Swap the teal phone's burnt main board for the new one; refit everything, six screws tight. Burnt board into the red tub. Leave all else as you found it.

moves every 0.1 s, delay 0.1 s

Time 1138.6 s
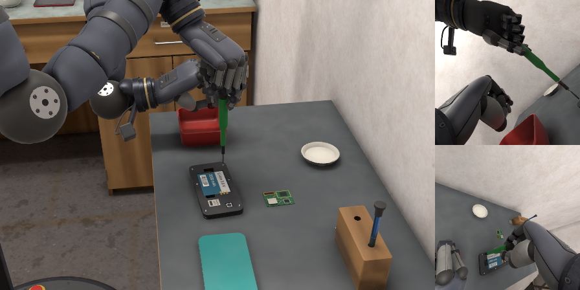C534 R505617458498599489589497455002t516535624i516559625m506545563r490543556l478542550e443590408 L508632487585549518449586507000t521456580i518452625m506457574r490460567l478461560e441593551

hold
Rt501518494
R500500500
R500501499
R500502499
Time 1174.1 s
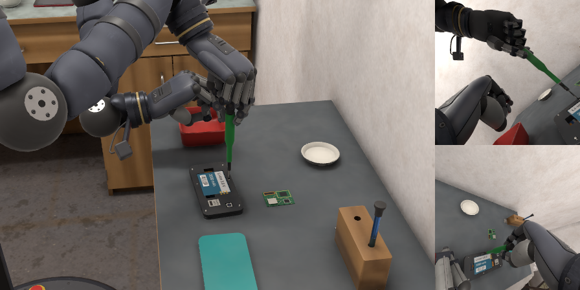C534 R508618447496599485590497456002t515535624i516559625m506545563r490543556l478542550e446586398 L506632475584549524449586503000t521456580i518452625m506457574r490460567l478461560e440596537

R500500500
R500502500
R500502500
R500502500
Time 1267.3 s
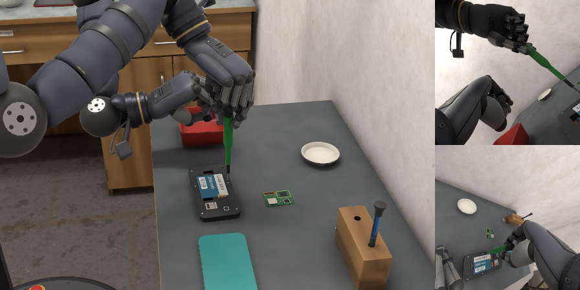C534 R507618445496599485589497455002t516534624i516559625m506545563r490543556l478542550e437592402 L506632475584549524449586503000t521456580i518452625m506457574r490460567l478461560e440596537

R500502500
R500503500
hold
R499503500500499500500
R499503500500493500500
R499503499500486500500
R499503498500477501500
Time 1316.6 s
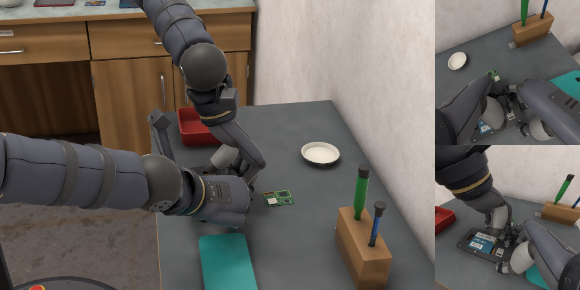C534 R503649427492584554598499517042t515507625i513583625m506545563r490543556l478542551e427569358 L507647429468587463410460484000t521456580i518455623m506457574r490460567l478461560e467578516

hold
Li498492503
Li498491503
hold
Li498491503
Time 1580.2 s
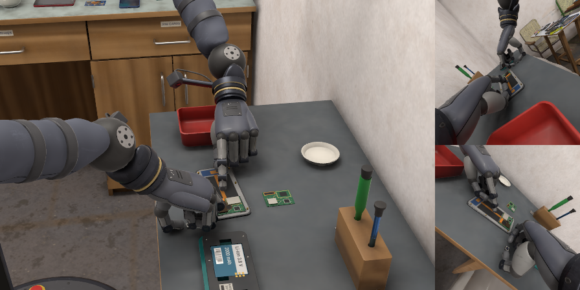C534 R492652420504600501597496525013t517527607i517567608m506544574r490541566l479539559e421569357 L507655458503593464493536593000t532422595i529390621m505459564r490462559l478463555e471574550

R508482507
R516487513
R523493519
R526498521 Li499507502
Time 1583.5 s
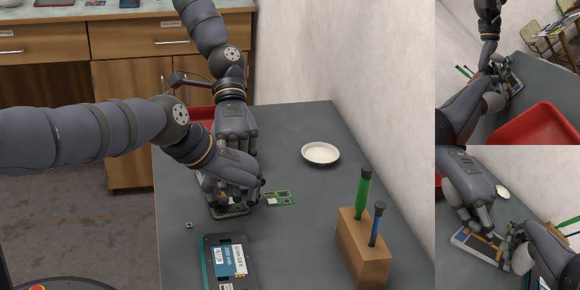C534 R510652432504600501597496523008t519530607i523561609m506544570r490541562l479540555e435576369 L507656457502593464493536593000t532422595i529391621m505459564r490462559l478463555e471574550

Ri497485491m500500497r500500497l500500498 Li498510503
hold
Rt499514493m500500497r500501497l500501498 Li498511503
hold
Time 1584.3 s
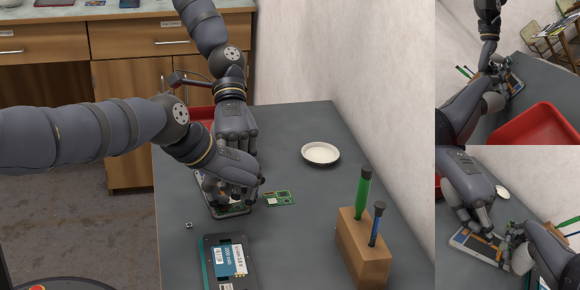C534 R510652433504600501597496523008t518530607i522562609m506544564r490542557l478541552e435576369 L507655458502593463493537593000t532422595i529391622m505459564r490462559l478463555e471574550

Rr500501499
Li498508503
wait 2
R501501498
R501500498
hold
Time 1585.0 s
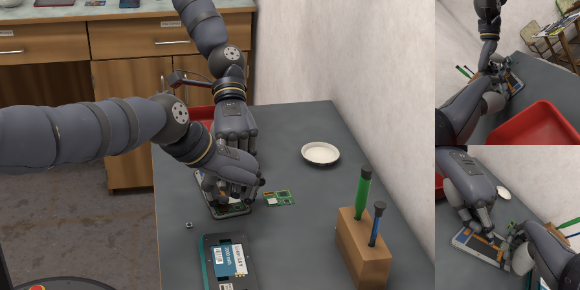C534 R510652433504600501597496524008t517530607i520562609m506545563r490543556l478542551e435576369 L507656458502593463493537593000t532422595i529390621m505459564r490462559l478463555e471574550

R501499499 L501507500
Li499509503
R501498500t504514492i501485490
R501497500
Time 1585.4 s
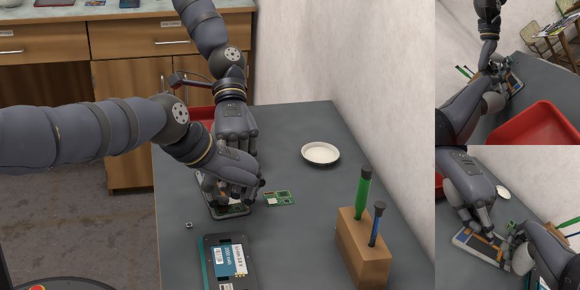C534 R510652433504600501597496523008t517530608i520562609m506545563r490543556l478542551e435576369 L507656458502593463493537593000t532422595i529389621m505459564r490462559l478463555e471574550

L500507502
R500498500
hold
R501500500 L500507501i499510503
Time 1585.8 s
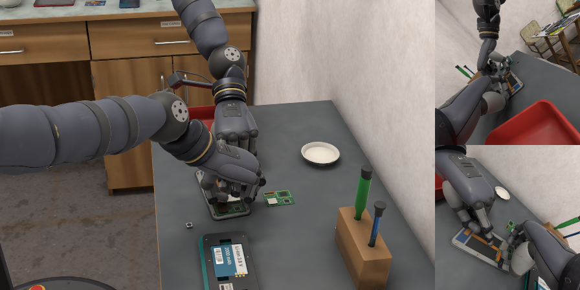C534 R510651433504600501597496523009t521529608i518561608m506545563r490543556l478542551e435576369 L507656458503593463493537593000t532422595i529389621m505459564r490462559l478463555e471574550

hold
hold
Rt499515491i503486492 Li499511503
R500499499t498514492i502487493
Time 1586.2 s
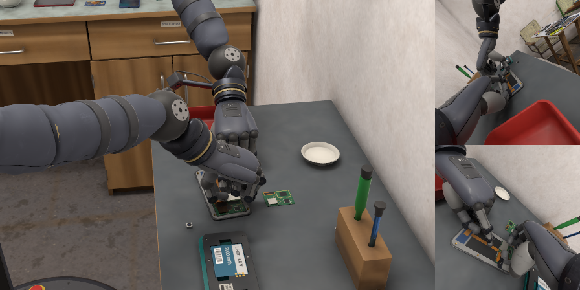C534 R510651433504600501597496523009t521529608i518561608m506545563r490543556l478542551e435576369 L507656458503593463493537593000t532422594i529389621m505459564r490462559l478463555e471574550

R496494498t498511493i502489495 L500506501i499512503
R490490496t498510494i501490495 L500505501
R482493492t499509495i502491496 L500505502i499512504
R475497489t499507496 Li499512504
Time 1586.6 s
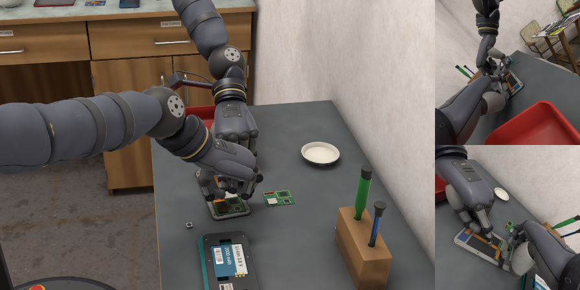C534 R507648432504600501597496523008t519530607i518562609m506545563r490543556l478542551e432574365 L507656457502593463493537593000t532422594i529390621m505459564r490462559l478463555e471574550

R471500489i501492496
R471501489i501492496e481493485
R475504490t499506496e484493488
R480507492
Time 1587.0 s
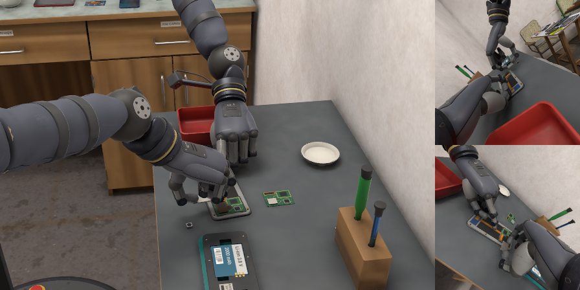C534 R495648427504600501597496523008t519530607i518562609m506545563r490543556l478542551e423572359 L507656458502593464493536593000t532422594i529390621m505459564r490462559l478463555e471574550

R488511495
R496513498 Li499512504
R500509500i502493496
hold
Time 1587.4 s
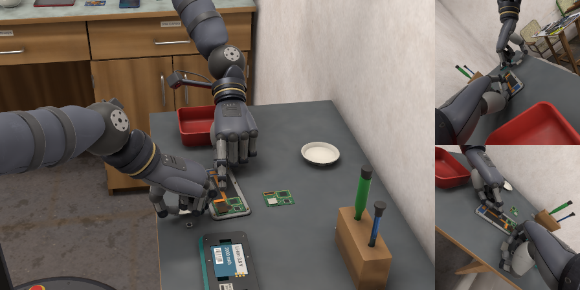C534 R490652425504600501597496523008t518530607i518562609m506545563r490543556l478542551e420572359 L507656458503593464493536593000t532422594i529390621m505459564r490462559l478463555e471574550

hold
hold
R501501500
R501502500
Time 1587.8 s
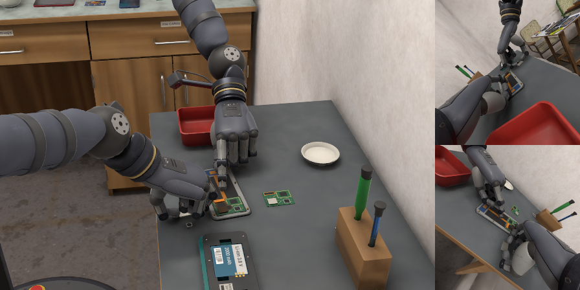C534 R490652425504600501597496523008t518530607i519562609m506545563r490543556l478542551e420573360 L507656458502593464493537593000t532422594i529390621m505459564r490462559l478463555e471574550

R501503500t500504497
hold
hold
R501501500
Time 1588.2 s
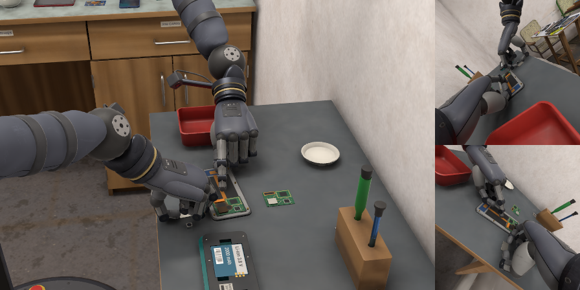C534 R490653426504600501597496523008t518530607i519562609m506545563r490543556l478542551e420573360 L507656458502593464493537593000t532422594i529390621m505459564r490462559l478463555e471574550

hold
hold
Rt499503498i500494498
Rt500501499i500498499
Rt500499500i500501500
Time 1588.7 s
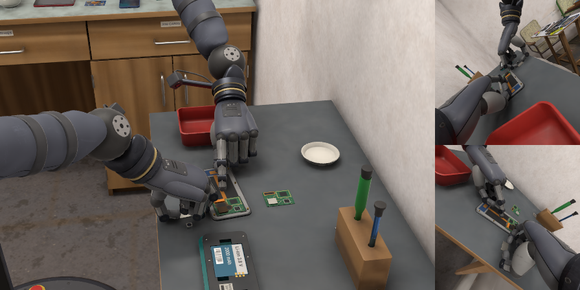C534 R490653426504600501597496523008t518530607i518562609m506545563r490543556l478542551e420573360 L507656458502593464493537593000t532422594i529390621m505459564r490462559l478463555e471574550

Rt500497500i500502500
Rt500496501i500504500 Li499513504
Rt499494501i499508500m500499503r500499502l500499502
Rt499496500i499506499m500499507r500497504l501498503
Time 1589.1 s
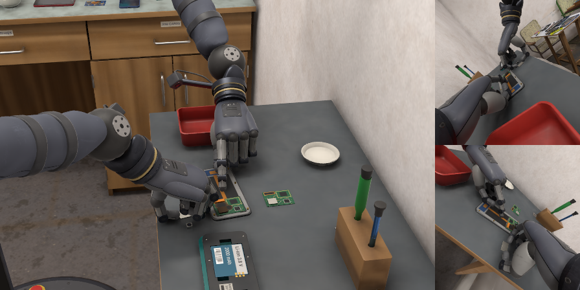C534 R490653426504600501597496523012t518528607i518564609m506545563r490543556l478542551e420573360 L507656458502593464493537593000t532422594i529390621m505459564r490462559l478463555e471574550

Rm500498507r500498506l501498506
Rt500499499m500499507r500499503l500500504
Rt500500499m500500505r500500502l500500503
Rr500500502l500500502
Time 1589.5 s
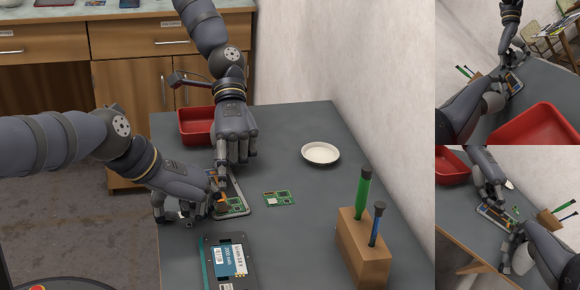C534 R490653426504600501597496523017t517524607i517570608m506543570r490540562l479540556e421573360 L507656458502593463493537593000t532422594i529390621m505459564r490462559l478463555e471574550

Ri500499500
Rr500500502
Rm500500501r500500502l500500501
Rr500500502
Rr500500502
hold
R500499500t500501500i500499499l501499501
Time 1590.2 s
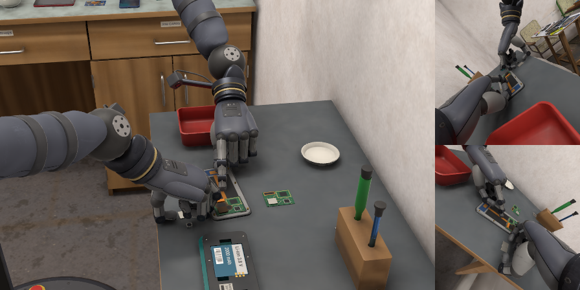C534 R490653426504600501597496523017t517524606i517569608m506543574r490540566l478540559e420573360 L507656458502593463493537593000t532422594i529390621m505459564r490462559l478463555e471574550

R500490500t500503499i500496498m500500499l501499500 Li499512503
R502482501t500502501i500499500m500501500l501499501
R511482506t500504499i500496499m500500499r500500499l500500499
R520487512t500500501i500501501m500500501r500500501l500500501
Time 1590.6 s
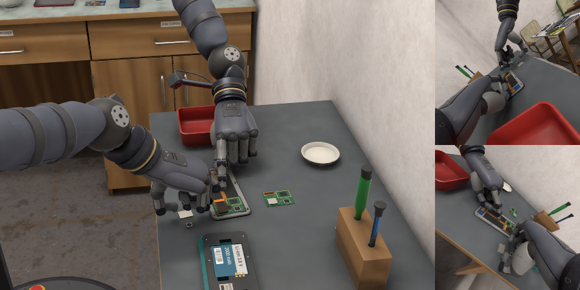C534 R491648426504600501597496523014t517526606i517567607m506544574r490540566l479539559e421572359 L507656457502593464493537593000t532422594i529390621m505459564r490462559l478463555e471574550

R527493516r500500501
R528499517r500500501
R522507514
R513512508l500500499e511506512
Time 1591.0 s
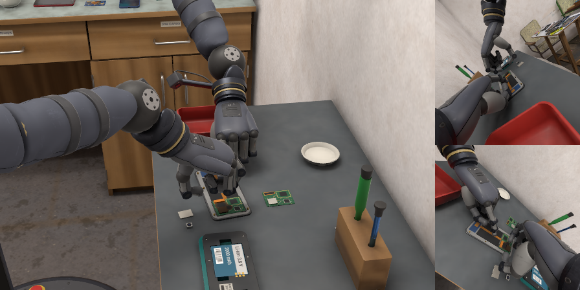C534 R502646432504600501597496523014t517526607i517568608m506543575r490540567l479539560e428574363 L507656457502593463493537593000t532422594i529390621m505459564r490462559l478463555e471574550

R506509503 Li499512504
hold
hold
hold
R501505499500499500500
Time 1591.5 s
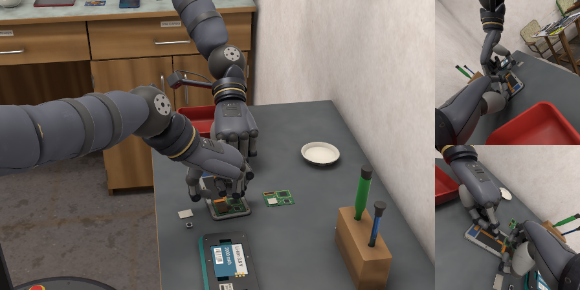C534 R504649434504600501597496523014t517526607i517568608m506543575r490540567l478539559e431575367 L507656458503593464493537593000t532422594i529390621m505459564r490462559l478463555e471574550

R501509499500498500500 L500507502
R501509499
R501506500
hold
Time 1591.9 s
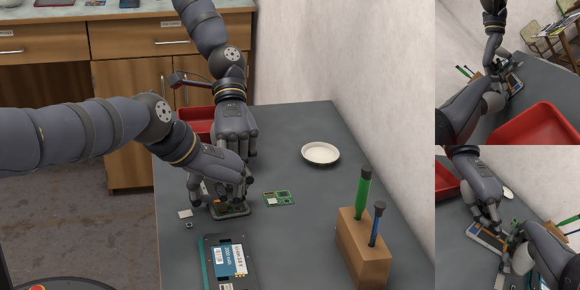C534 R504652433504600501597496525014t517526607i517568608m506543575r490540567l478539559e431576367 L507656458503593463493537593000t532422594i529390621m505459564r490462559l478463555e471574550

hold
R500501500
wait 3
Rt500505500i500495500
hold
Rt500502500i500495500
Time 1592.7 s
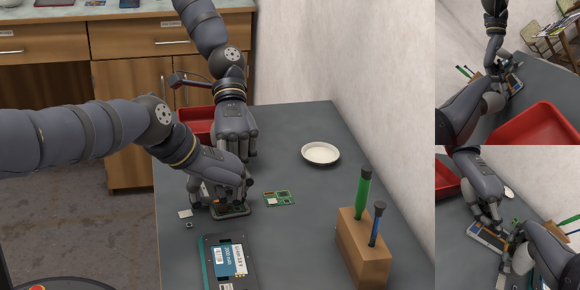C534 R504652433504600501597496525012t517527607i517566608m506543575r490540567l478539559e431576368 L507656458503593463493537593000t532422594i529390621m505459564r490462559l478463555e471574550

Rt501499499i501495500
Ri501495500 Li499513504
Ri500495500
Ri501495500
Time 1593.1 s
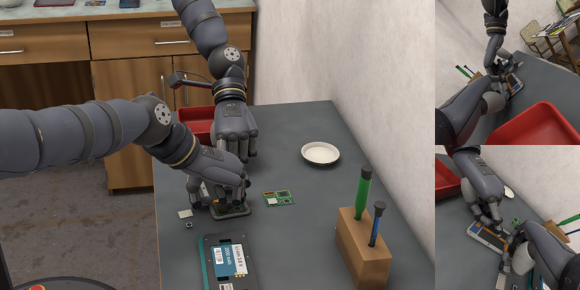C534 R504652433504600501597496525010t517527606i518560608m506543575r490540567l478539559e431576368 L507656458503593463493537593000t532422594i529390621m505459564r490462559l478463555e471574550

Rt500502499i500499499m500500499r500500499 L500507502
Rt500506498i501495497m500500497r500500497l501501499
Rt500510497i501492495l501500497 Li498513504
Rt501511496i502489493m500500497r500500497l501500497
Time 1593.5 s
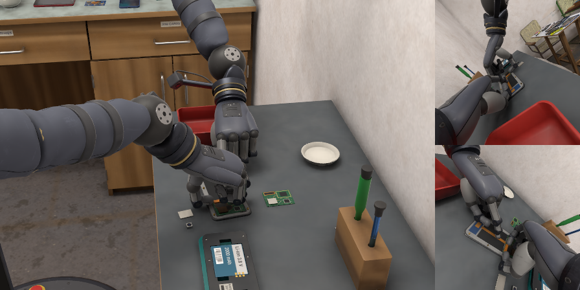C534 R504652433504600501597496525008t518528606i518559608m506543574r490540566l479539559e431576368 L507656458502593463493537593000t532422594i529390621m505459564r490462559l478463555e471574550

Rm500500497r500500497l501500497
Rt501511495i503486492m500500497r500500497
Rm500500497r500500497l500500498
Rm500500497r500500497l500500498
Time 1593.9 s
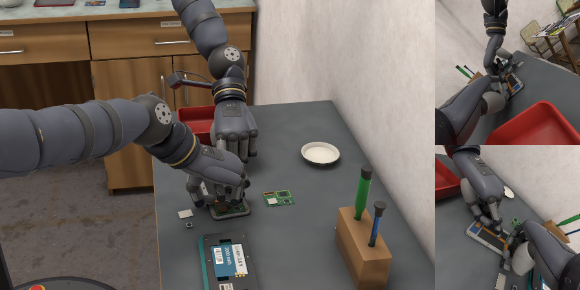C534 R504652433504600501597496525005t518531606i518560608m507544570r490540562l479539556e431576368 L507656458503593463493537593000t532422594i529390621m505459564r490462559l478463555e471574550

hold
Rm500500497r500501497l500501498
hold
Rm500500497l500501498
hold
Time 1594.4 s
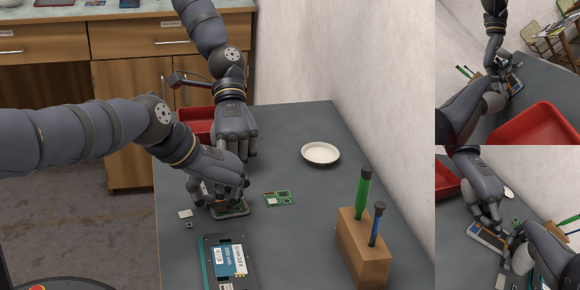C534 R504652433504600501597496525005t518532606i518560609m507544565r490541558l479540552e431576367 L507656458503593463493537593000t532422594i529390621m505459564r490462559l478463555e471574550

Rm500501498r499501499l500501499
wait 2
R501501500r500502499
R501500500
hold
R501499500 L500508502
hold
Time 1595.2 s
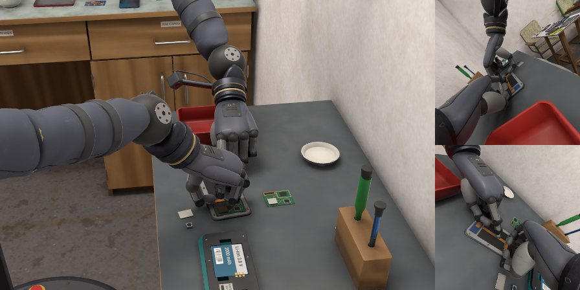C534 R504652433504600501597496525005t518532607i518560609m507545563r490543556l478541551e431576367 L507656457502593463493537593000t532422594i529390621m505459564r490462559l478463555e471574550

R502498500 Li499514503
R501497500
hold
R501499500
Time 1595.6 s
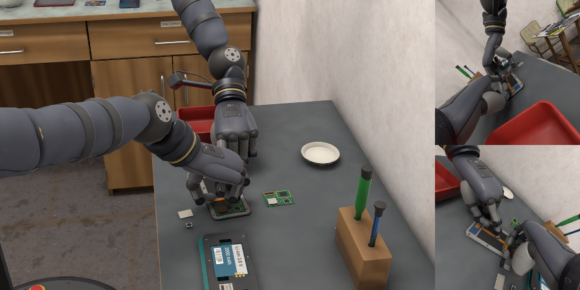C534 R504651433504600501597496525005t518532607i518559609m507545563r490543556l478541551e431576367 L507656457503593463493537593000t532422594i529391621m505459564r490462559l478463555e470574550

R501499500 Li499513504
hold
hold
Li498515504
hold
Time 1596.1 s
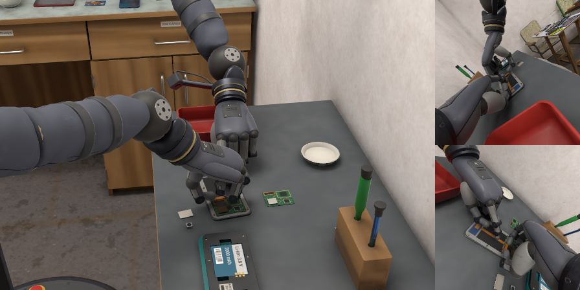C534 R504651433504600501597496525005t518532607i518559609m507545563r490543556l478541551e431576367 L507656457503593463493537593000t532422594i529390621m505459564r490462559l478463555e470574550

R500500499 Li498515505
R496494499t500508495i503488493 Li498515505
R490489499t500507496i502489494
R480492498t499506496i501490494
R472498497t499505496i499491495 Li499514504
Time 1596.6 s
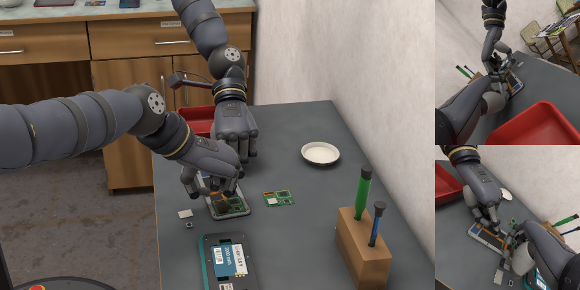C534 R501647433504600501597496525005t518532607i520559609m507545563r490543556l478541551e430575365 L507656457502593463493537593000t532422594i529390622m505459564r490462559l478463555e470574550

R472503497
R477507497t500504496e486500494
R487511499i502492495e493501498
R496513500t500504497
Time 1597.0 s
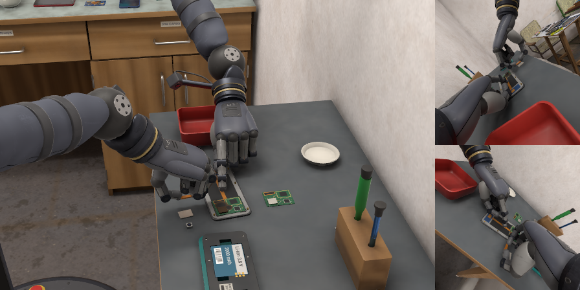C534 R489649432504600501597496525005t518532607i518559609m507545563r490543556l478541551e422574362 L507656457503593463493537593000t532422594i529390622m505459564r490462559l478463555e470575550

R500510500
L500508502
Ri501492496 Li498514504
hold
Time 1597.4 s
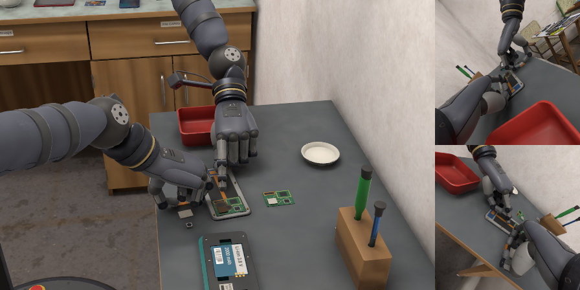C534 R489652432504600501597496525005t518532607i519559609m507545563r490543556l478541551e422575363 L507656457503593463493537593000t532422594i529390622m505459564r490462559l478463555e470574550

Rt499503497
R501501500
R501502500
R501503500
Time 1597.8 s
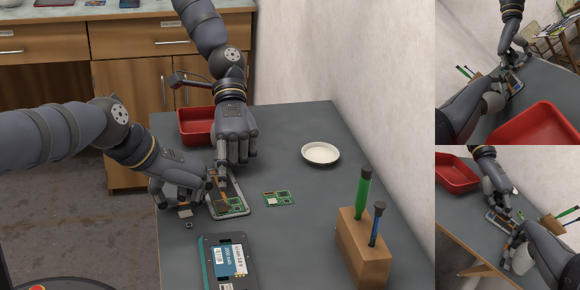C534 R489652432504600501597496525005t518532607i518559609m507545563r490543556l478541551e422575363 L507656457502593463493537593000t532422594i529390622m505459564r490462559l478463555e470575550

R501503500
Li498514503
hold
hold
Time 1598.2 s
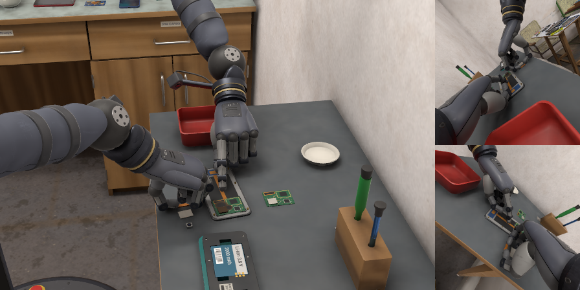C534 R489653432504600501597496525005t518532607i518560609m507545563r490543556l478541551e422576363 L507656457503593463493537593000t532422594i529391621m505459564r490462559l478463555e470575550

hold
Rt499502498i501494497 Li498514504
Rt500501499i500498499 Li499513504
Rt500499500i500501500
Rt500497500i500502500 Li499514504
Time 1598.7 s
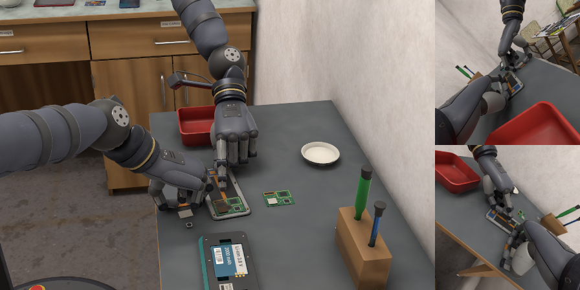C534 R489653432504600501597496525005t518532607i518560609m507545563r490543556l478541551e422576363 L507656457502593463493537593000t532422594i528391621m505459564r490462559l478463555e471575550

Rt500496500i500504500
Rt500493501i499509499m500499503r500499502l500499502
Rt499497500i499507499m500500506r500497504l501497503
Ri499504499m500500506r500498506l501498505 Li498514505
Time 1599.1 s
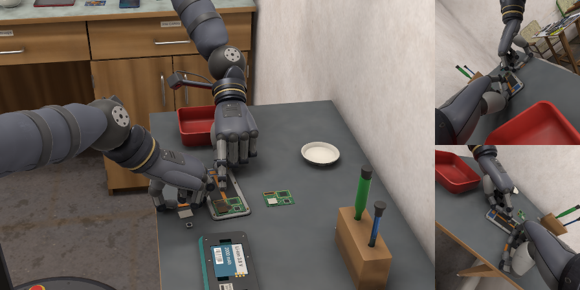C534 R489653432504600501597496525012t518528607i518564609m507544564r490543556l478541551e422576363 L507656457502593463493537593000t532422594i529390621m505459564r490462559l478463555e471575550

Rm500500506r500499504
Rm500500505r500500502
Rm500499504r500500502l500500502
Rm500500503r500500502 Li498513504
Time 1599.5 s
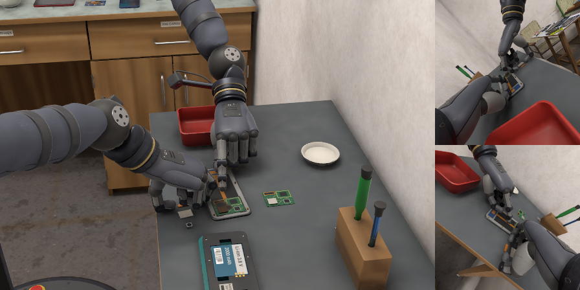C534 R489653432504600501597496525015t517526607i517568608m507544571r490541562l479539556e422576363 L507656458503593463493537593000t532422594i529390622m505459564r490462559l478463555e470574550

Rr500500502l500500502
Rr500500502 Li499513504
Rr500500502l500500502
R501499499i500499499
R501490499t501503499i501496499m500500499l501500500 Li499512503
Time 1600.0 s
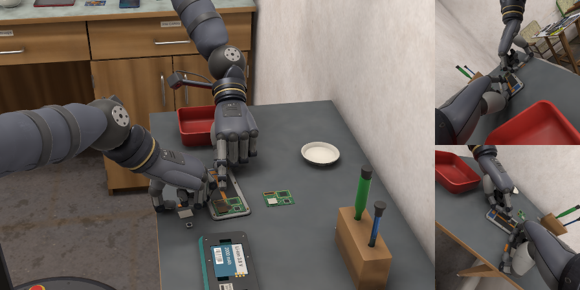C534 R489653432504600501597496525015t517526607i517568608m507544574r490541565l478539559e422576363 L507656458503593463493537593000t532422594i529390622m505459564r490462559l478463555e470575550

R503481499t500501500i500499500m499500500l501500500 Li498513503
R513482497500500499500t501504499i501496499m500500499r500500499l501500499 Li498512503
R524488494500500498500t500500501i500501500m500500501r500500501l500500501 Li498513503
R532494492500500498500t500499500
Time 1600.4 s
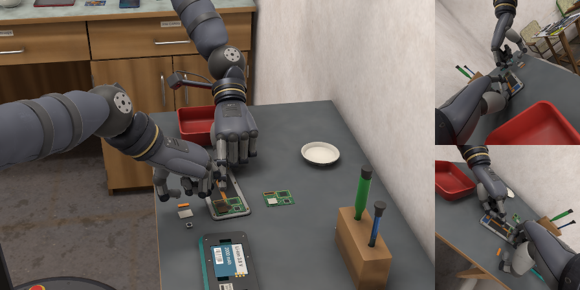C534 R494646431506600501597494525010t517529606i518565607m506544574r490541565l479539559e424573361 L507656457503593463493537593000t532422594i528390621m505459564r490462559l478463555e470575550

R534500491501500498500t500499500 Li499513504
R526507493501500498500 Li499514504
R516512496
R508509498 Li498514504
